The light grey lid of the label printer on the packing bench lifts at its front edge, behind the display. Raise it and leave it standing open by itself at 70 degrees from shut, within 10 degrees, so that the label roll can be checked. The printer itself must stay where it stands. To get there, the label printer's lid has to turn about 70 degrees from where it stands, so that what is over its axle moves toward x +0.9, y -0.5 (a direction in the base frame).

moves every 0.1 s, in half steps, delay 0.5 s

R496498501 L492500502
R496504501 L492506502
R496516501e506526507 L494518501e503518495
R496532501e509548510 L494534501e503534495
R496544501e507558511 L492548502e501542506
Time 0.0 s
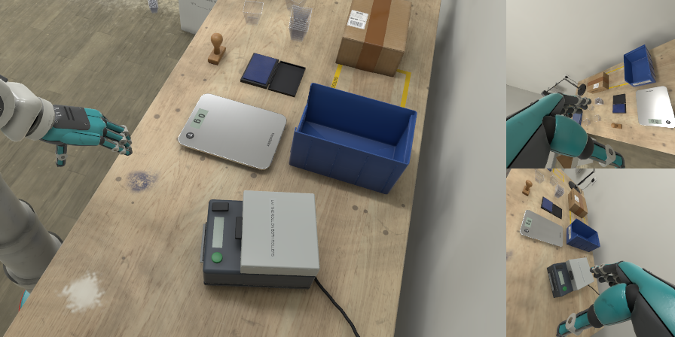C555 R457614332500600500590500544064t510492581i514569582m503570583r492570580l481569568e410608292 L463572410500600500410500456063t510508581i514431582m503430583r492430580l481431568e400561415

R496548501e504556509 L492550502e500544508
R496544501e506552507 L492546502e502544501
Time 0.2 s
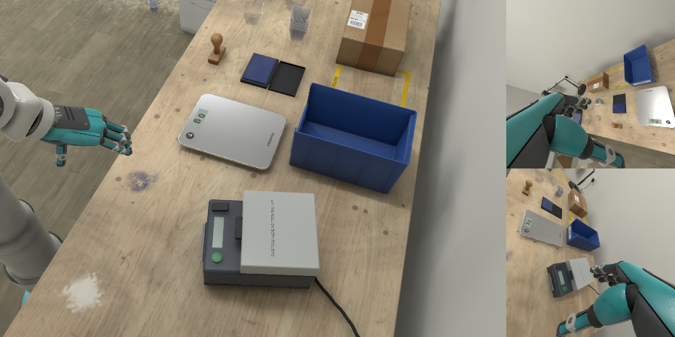C555 R457614332500600500590500544064t510492581i514569582m503570583r492570580l481569568e410608292 L463572410500600500410500456063t510508581i514431582m503430583r492430580l481431568e400561415

R496542501e506550507 L492544500e504544499
R494540501e506548507 L494542500e503544497
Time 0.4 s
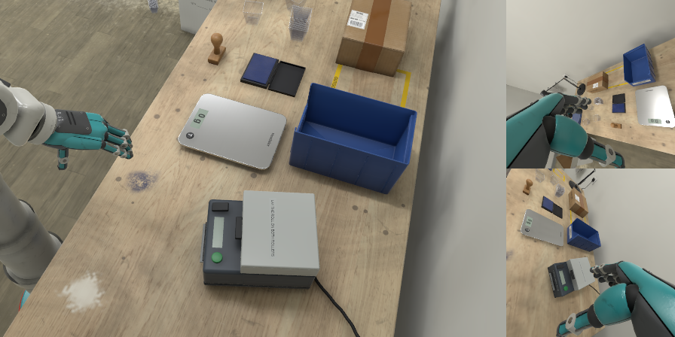C555 R457616332500600500590500544064t510492581i514569582m503570583r492570580l481569568e410610293 L463574410500600500410500455063t510508581i514431582m503430583r492430580l481431568e400562416

R494538501e505544505 L494540501e503542495
R496536501e507544504 L494536501e502540493
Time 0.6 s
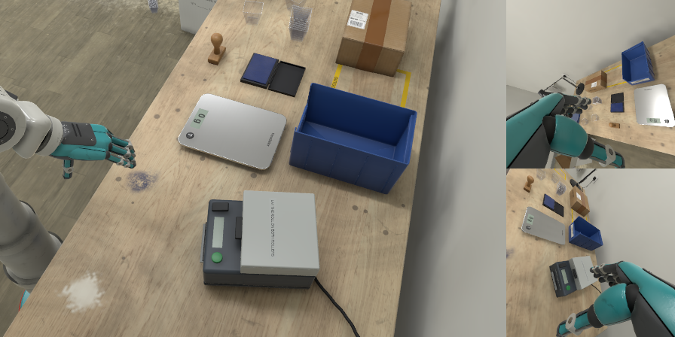C555 R457622331500600500590500544064t510492581i514569582m503570583r492570580l481569568e410617294 L463580410500600500410500455063t510508581i514431582m503430583r492430580l481431568e400567417

R496526501e512538505 L492528502e503538487
Re511520503 Le503522487
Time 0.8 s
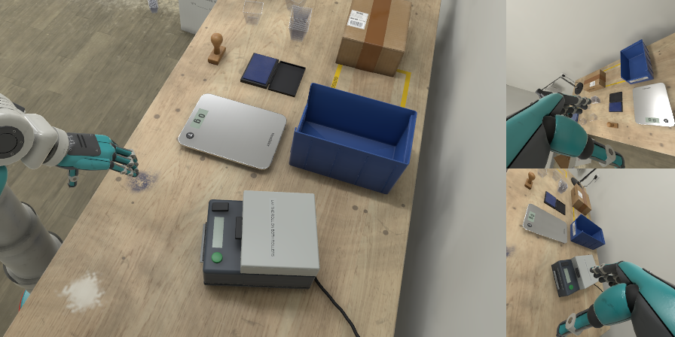C555 R457627332500600500590500544064t510492581i514569582m503570583r492570580l481569568e411623295 L463585410500600500410500456063t510508581i514431582m503430583r492430580l481431568e400571418

hold
hold
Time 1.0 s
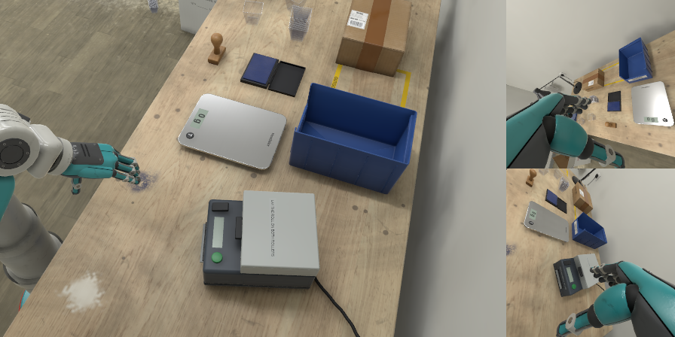C555 R457631332500600500590500544064t510492581i514569582m503570583r492570580l481569568e411629296 L463590410500600500410500456063t510508581i514431582m503430583r492430580l481431568e400576418

hold
hold
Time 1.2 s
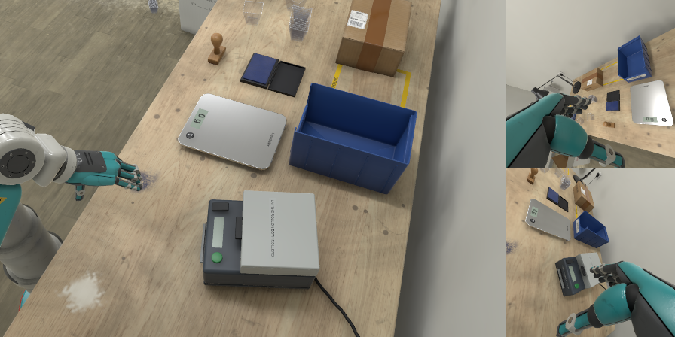C555 R457635332500600500590500544064t510492581i514569582m503570583r492570580l481569568e412634296 L463593410500600500410500455063t510508581i514431582m503430583r492430580l481431568e400580418

R500514498487486497500
R503528495473472492500
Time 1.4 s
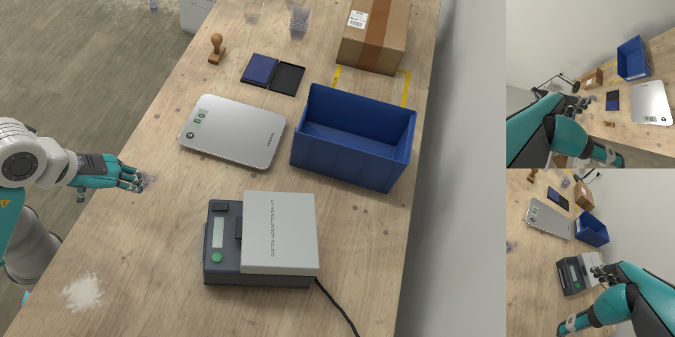C555 R457636332500600500590500544064t510492581i514569582m503570583r492570580l481569568e413636297 L463594410500600500410500456063t510508581i514431582m503430583r492430580l481431568e400583417

R506538492461460491500
R508542490452450490500
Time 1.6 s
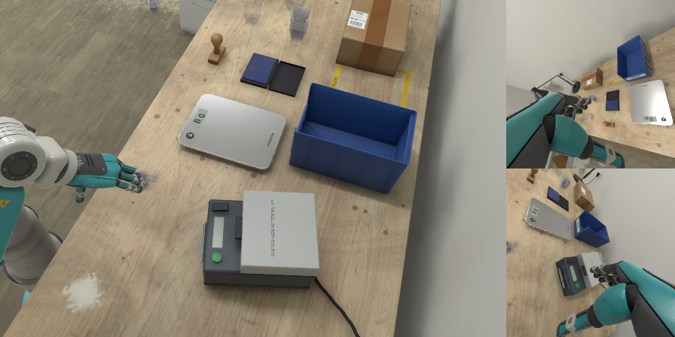C555 R457636332500600500590500544064t510492581i514569582m503570583r492570580l481569568e413636297 L462594410500600500410500456063t510508581i514431582m503430583r492430580l481431568e400582417

R512544489450446488500
R516542490450446488500
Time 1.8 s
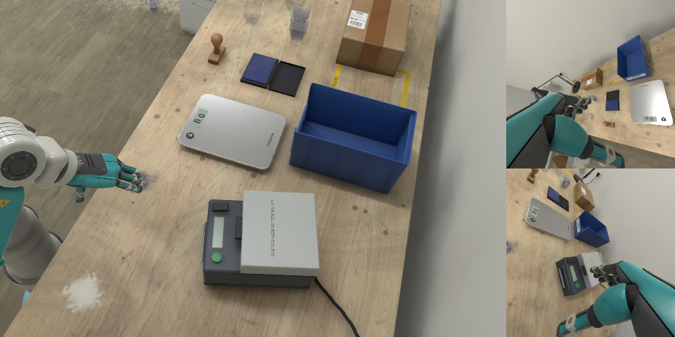C555 R457636332500600499589501546064t510492581i514569582m503570583r492570580l481569568e413636297 L462594410500600500410500455063t510508581i514431582m503430583r492430580l481431568e400582417

R520538491448446489500
R522534490448446489500
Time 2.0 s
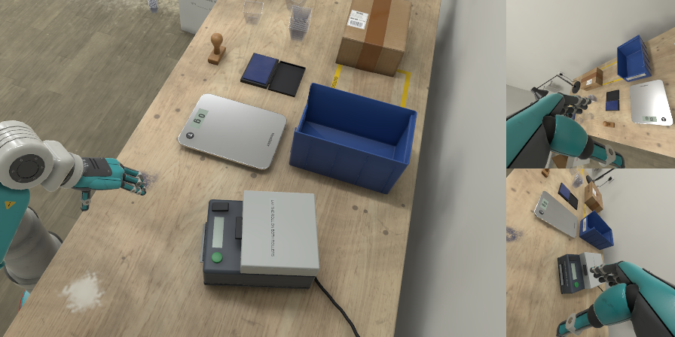C555 R458640331504599487583504556064t510492581i514569582m503570583r492570580l481569568e412637296 L463594410500600500410500456063t510508581i514431582m503430583r492430580l481431568e400582417

R525530492450446488500
R528528495450446488500
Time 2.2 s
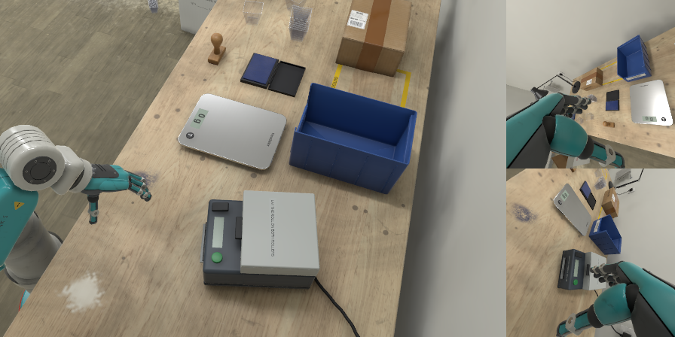C555 R460645329512595470571513570064t510492581i514569582m503570583r492570580l481569568e411636296 L463594410500600500410500456063t510508581i514431582m503430583r492430580l481431568e400582417

R529526499450446488500
R530524503450446488500
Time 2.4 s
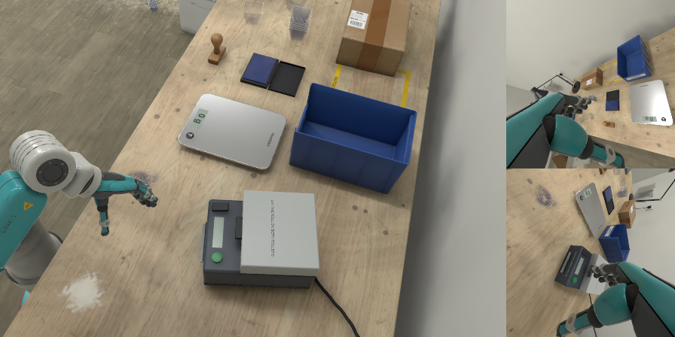C555 R462649327523587456556525579064t510492581i514569582m503570583r492570580l481569568e411635295 L462594410500600500410500456063t510508581i514431582m503430583r492430580l481431568e400582417

R530520503452450490500e529468509
R528518503454452489500e518512514
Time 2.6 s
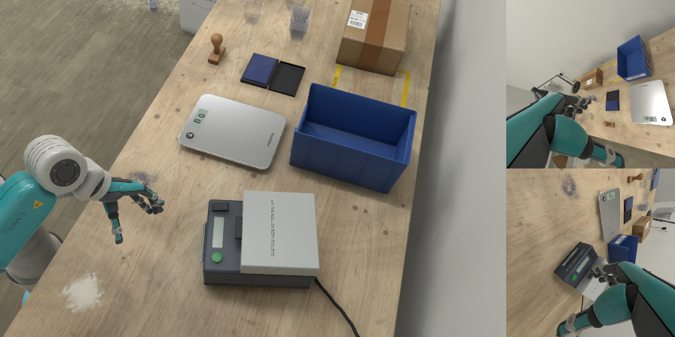C555 R466653326537576446541539583064t510492581i514569582m503570583r492570580l481569568e411632294 L463594410500600500410500456063t510508581i514431582m503430583r492430580l481431568e400582417

R529518509454450489500
R529518517452448490500
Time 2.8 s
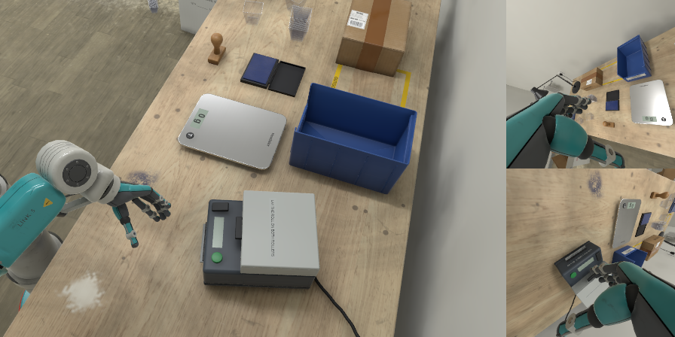C555 R470656325552563442526553581064t510492581i514569582m503570583r492570580l481569568e413629293 L463594410500600500410500456063t510508581i514431582m503430583r492430580l481431568e400582417

R531518523450446488500
R531518525450446488500
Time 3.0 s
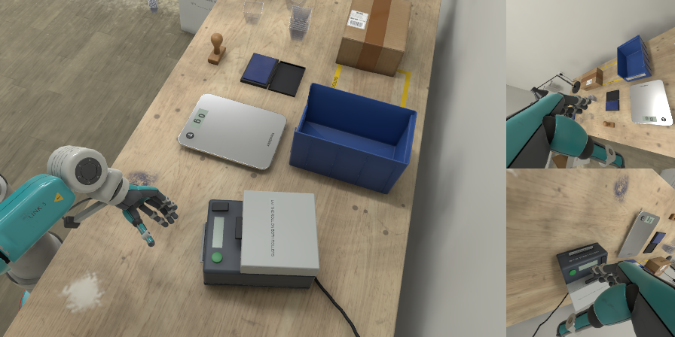C555 R474658326566550443513567573064t510492581i514569582m503570583r492570580l481569568e416623293 L463594410500600500410500455063t510508581i514431582m503430583r492430580l481431568e400582417

R530516528452450490500
R524516529456454490500
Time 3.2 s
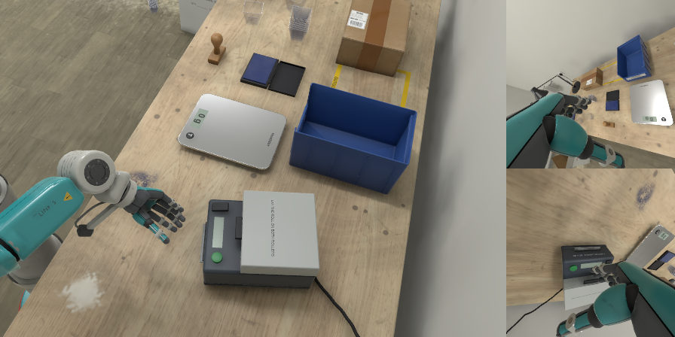C555 R478660326577537448504578562064t510492581i514569582m503570583r492570580l481569568e418624295 L463594410500600500410500456063t510508581i514431582m503430583r492430580l481431568e400582417

R519512524463462491500
R513510519471470493500
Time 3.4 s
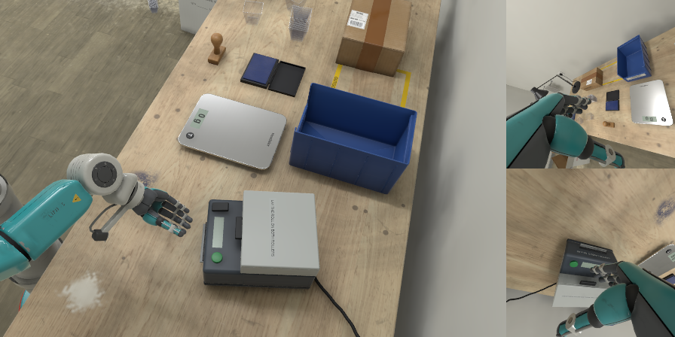C555 R482661329588525459496588547064t510492581i514569582m503570583r492570580l481569568e419628297 L463594410500600500410500455063t510508581i514431582m503430583r492430580l481431568e400582417

R505506513483482496500
hold
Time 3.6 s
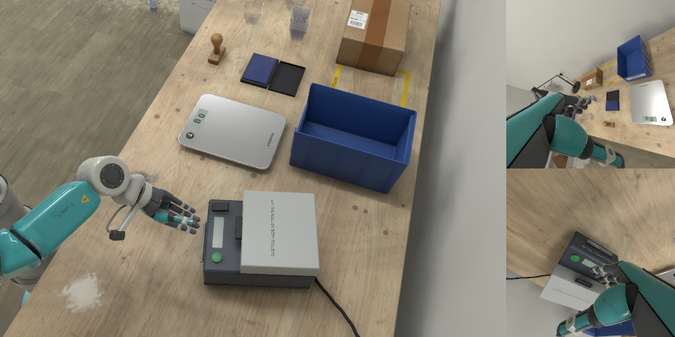C555 R486663332595515474493596528064t510492581i514569582m503570583r492570580l481569568e420632299 L463594410500600500410500455063t510508581i514431582m503430583r492430580l481431568e400582417

R496498501
hold
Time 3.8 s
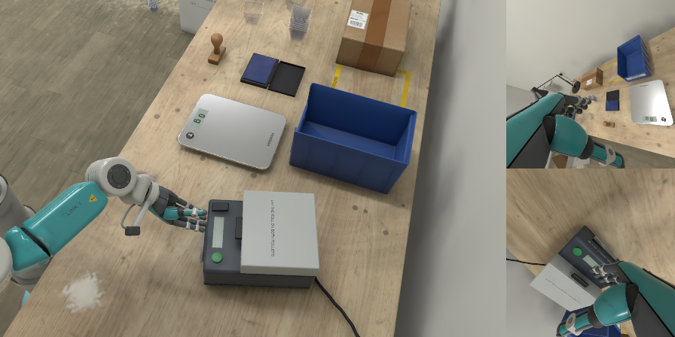C555 R489665335599509488493599511064t510492581i514569582m503570583r492570580l481569568e421635302 L463594410500600500410500455063t510508581i514431582m503430583r492430580l481431568e400582417

hold
hold
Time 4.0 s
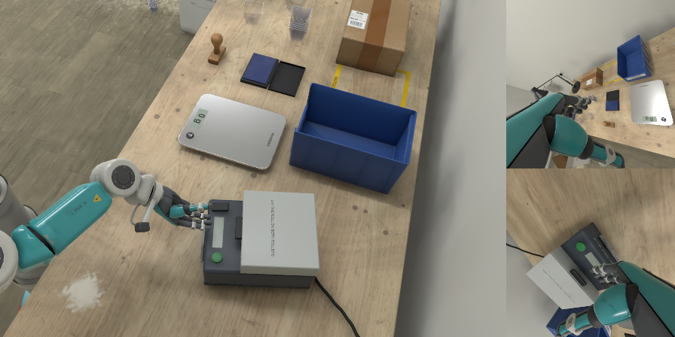C555 R491666337600506497494600501064t510492581i514569582m503570583r492570580l481569568e422636303 L463594410500600500410500455063t510508581i514431582m503430583r492430580l481431568e400582417

hold
R492496500
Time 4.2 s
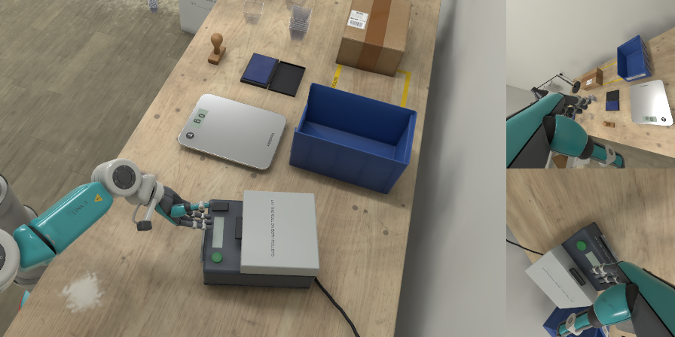C555 R491666337600505498495600500064t510492581i514569582m503570583r492570580l481569568e422636303 L463594410500600500410500456063t510508581i514431582m503430583r492430580l481431568e400582417

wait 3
R520516497501498504500
R544530495500498506500
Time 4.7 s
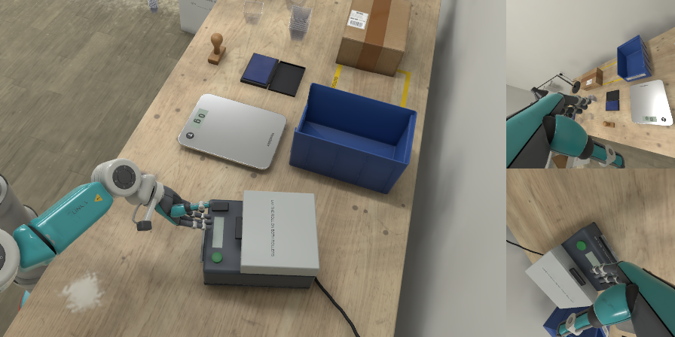C555 R491666337600505498495600500064t510492581i514569582m503570583r492570580l481569568e422636303 L463594410500600500410500456063t510508581i514431582m503430583r492430580l481431568e400582417

R547528496
R539518498500500500500
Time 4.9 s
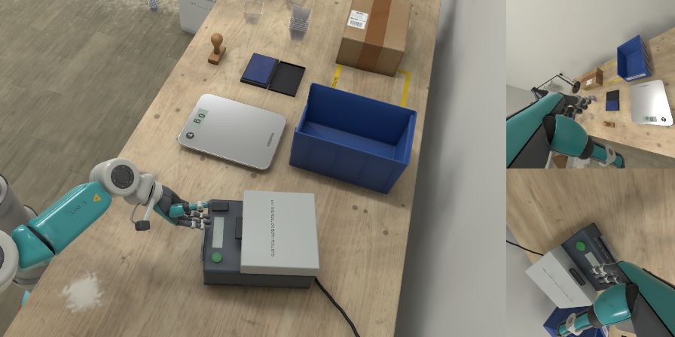C555 R490666337600506498494600500064t510492581i514569582m503570583r492570580l481569568e422636303 L463594410500600500410500456063t510508581i514431582m503430583r492430580l481431568e400582417

R527510499500500492500
R513504501500500484500
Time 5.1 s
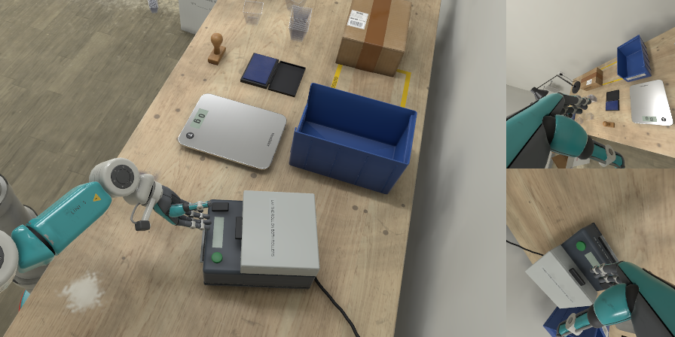C555 R491666337600506498494600500064t510492581i514569582m503570583r492570580l481569568e422636303 L463594410500600500410500456063t510508581i514431582m503430583r492430580l481431568e400582417

R498500500499500473500
R490498501499500465500
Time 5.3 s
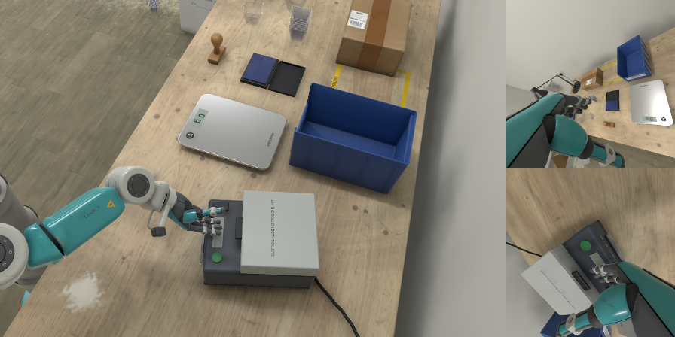C555 R497670337600508499492600500064t510492581i514569582m503570583r492570580l481569568e424638306 L463594410500600500410500456063t510508581i514431582m503430583r492430580l481431568e400582417

R486500502500500461500
R484500502500500461500
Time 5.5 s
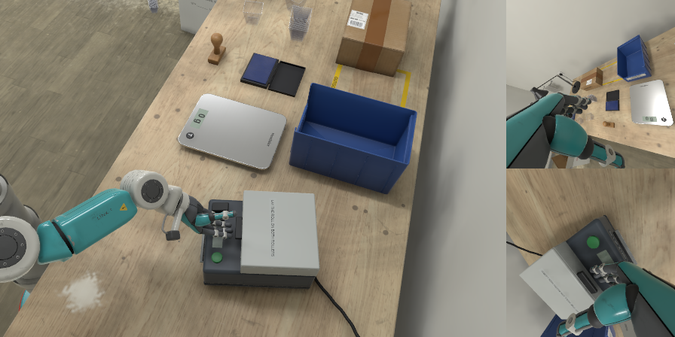C555 R501672336600507499493600500064t510492581i514569582m503570583r492570580l481569568e425640309 L463594410500600500410500455063t510508581i514431582m503430583r492430580l481431568e400582417

R485498500498500459500
R485498500498500459500
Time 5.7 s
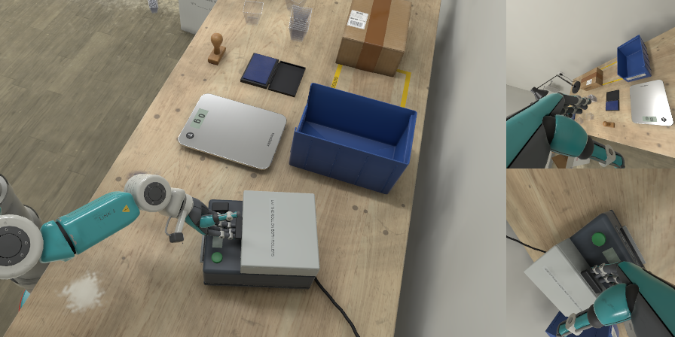C555 R503672336600500499500600500064t510492581i514569582m503570583r492570580l481569568e426641311 L463594410500600500410500455063t510508581i514431582m503430583r492430580l481431568e400582417

R484498502498500459500
R484498500498500459500
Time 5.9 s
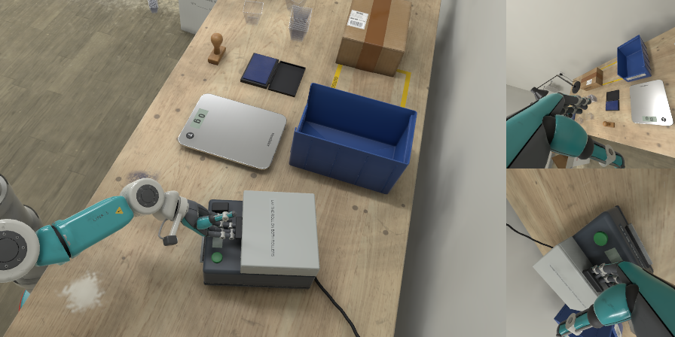C555 R502672336599486499514599500064t510492581i514569582m503570583r492570580l481569568e423644311 L463594410500600500410500455063t510508581i514431582m503430583r492430580l481431568e400582417

R484498500498500459500
R486496502499500463500i500496502m500496501
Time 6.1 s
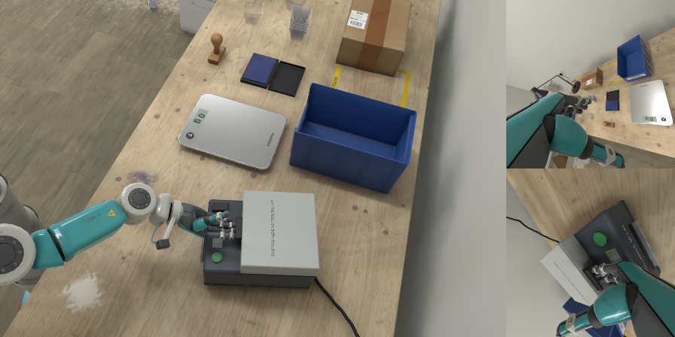C555 R500672336596472499528596500064t510492581i514569582m503570583r492570580l481569568e420647311 L463594410500600500410500456063t510508581i514431582m503430583r492430580l481431568e400582417

R495490503499500473500i500494502m501494500r500496501
R500484502500500484500i500492503m501491501r500495502
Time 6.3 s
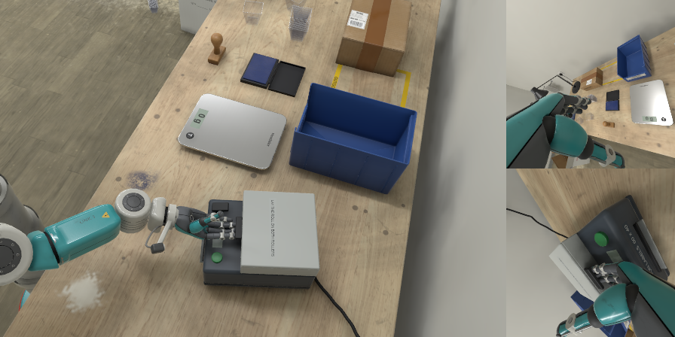C555 R499672336591458499542591499064t510492581i514571582m503571582r492571580l481569568e417652313 L463594410500600500410500456063t510508581i514431582m503430583r492430580l481431568e400582417

R500486502i500499500m500498500r500498501
Rm500501500r500501500
